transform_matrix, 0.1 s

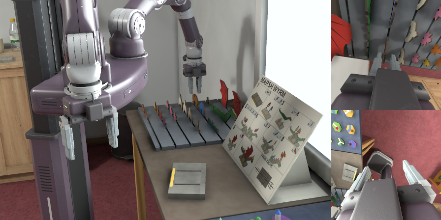R 165 -439 288, 0 0 -100, -71 -71 0, 94. L 215 622 76, 0 0 -100, -91 -42 0, 26. Base. Camera 553 -1306 719, -23 91 -35, 97 23 -4
right matrix: 0.709 -0.705 0.003 0.165 -0.705 -0.709 -0.001 -0.439 0.003 -0.001 -1.000 0.288; gripper: 0.094
left matrix: 0.416 -0.909 -0.001 0.215 -0.909 -0.416 0.001 0.622 -0.001 0.001 -1.000 0.076; gripper: 0.026
base: 0.000 0.000 0.000

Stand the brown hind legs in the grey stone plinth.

right matrix: 0.709 -0.705 0.002 0.165 -0.705 -0.709 -0.002 -0.438 0.003 -0.001 -1.000 0.288
left matrix: 0.417 -0.909 -0.001 0.216 -0.909 -0.417 -0.001 0.623 0.000 0.002 -1.000 0.058
